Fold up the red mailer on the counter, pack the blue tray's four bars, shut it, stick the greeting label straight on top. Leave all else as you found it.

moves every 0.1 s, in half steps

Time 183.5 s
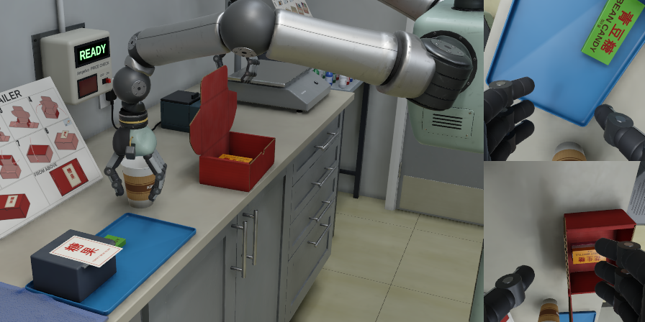C522 R499619700494597475594497465056t500463645i523536647m500536647r477536647e578541688 L444648565501600500400501508056t500538645i523464647m500464647r477464647e505552526

L428502407500556500500e490538523
L434508413500552502500e490544539
L455532442500538502500e490556539
L481552472500520502500e491566531
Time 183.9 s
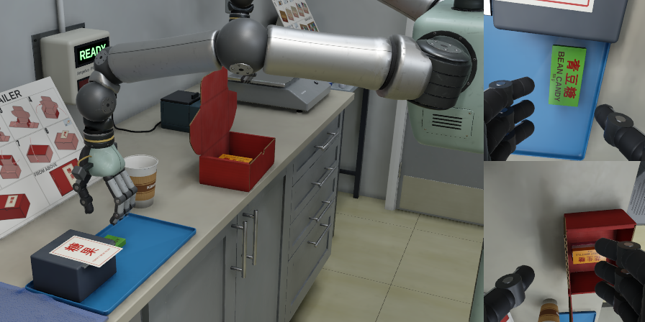C522 R499619700494597475593497465056t500463645i523536647m500536647r477536647e578541688 L431654549501600501408500539056t500538645i523464647m500464647r477464647e504561530

L497538490
L504514496
hold
hold
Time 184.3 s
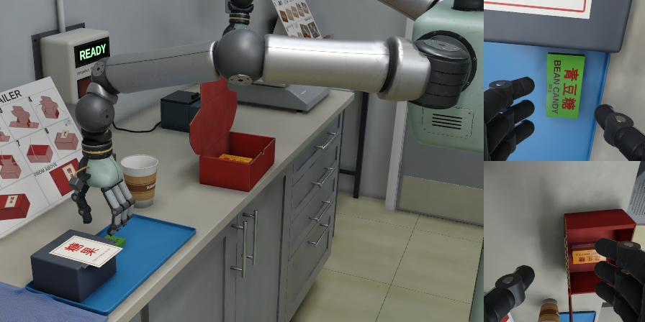C522 R499619700494597475594497465056t500463645i523536647m500536647r477536647e578541688 L431657548500600500409500540056t500538645i523464647m500464647r477464647e503566531

hold
hold
L506498503
L508498503
